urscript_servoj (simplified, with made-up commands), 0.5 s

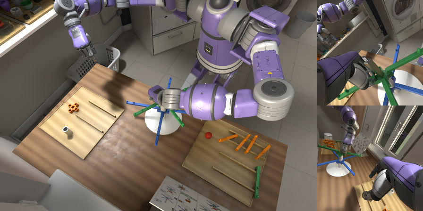R joints 96 58 -58 70 117 -88 -45, 515 -297 317, -17 20 -97, 46 88 10, 29, tips 15 16 124, 15 77 126, 7 43 74, -10 40 66. L joints 121 41 -116 106 129 -41 -58, 421 38 202, 0 -7 -100, 15 99 -7, 7, tips 15 -36 124, 24 -58 125, 7 -58 125, -10 -43 56. Torso joints 479. Base. Camera 713 375 918, -34 -39 -86, -74 67 -1
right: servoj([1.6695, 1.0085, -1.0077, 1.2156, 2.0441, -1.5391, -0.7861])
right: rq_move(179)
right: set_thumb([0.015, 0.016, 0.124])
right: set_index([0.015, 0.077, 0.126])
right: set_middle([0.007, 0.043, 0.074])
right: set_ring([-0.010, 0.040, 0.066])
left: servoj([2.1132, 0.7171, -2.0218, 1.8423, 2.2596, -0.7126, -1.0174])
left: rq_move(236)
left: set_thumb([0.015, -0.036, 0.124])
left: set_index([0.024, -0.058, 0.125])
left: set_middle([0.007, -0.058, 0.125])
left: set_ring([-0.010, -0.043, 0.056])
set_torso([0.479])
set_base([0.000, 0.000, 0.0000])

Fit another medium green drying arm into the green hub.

right: servoj([1.6681, 1.0069, -1.0086, 1.2119, 2.0437, -1.5390, -0.7886])
right: set_thumb([0.015, 0.016, 0.125])
right: set_ring([-0.010, 0.041, 0.066])
left: servoj([2.1097, 0.6955, -2.0151, 1.8141, 2.2726, -0.7456, -1.0179])
left: rq_move(255)
left: set_thumb([0.018, -0.060, 0.114])
left: set_index([0.022, -0.048, 0.120])
left: set_middle([0.006, -0.046, 0.119])
